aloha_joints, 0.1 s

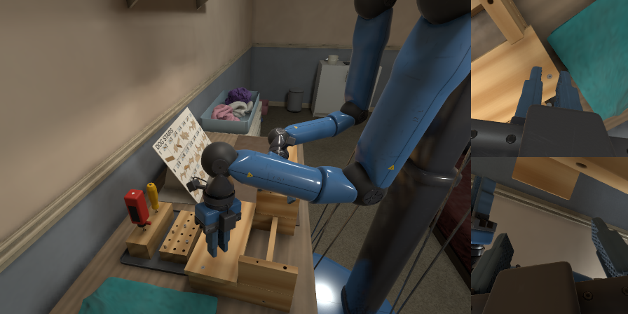R joints -31 -12 98 -109 62 -115, 309 141 232, -4 95 -31, -85 -20 -49, 94. L joints 13 2 107 -10 -106 122, 437 335 204, 1 18 -98, 67 73 14, 20. Torso joints 834. Base. Camera 325 693 681, 16 -84 -52, -98 -19 0
[0.220, 0.037, 1.860, -0.180, -1.842, 2.129, 0.21, -0.542, -0.201, 1.719, -1.896, 1.084, -2.010, 1.00, 0.834, 0.000, 0.000, 0.000]

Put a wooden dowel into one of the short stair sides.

[0.174, 0.068, 1.799, -0.213, -1.786, 2.024, 0.21, -0.542, -0.202, 1.719, -1.896, 1.084, -2.011, 1.00, 0.834, 0.000, 0.000, 0.000]
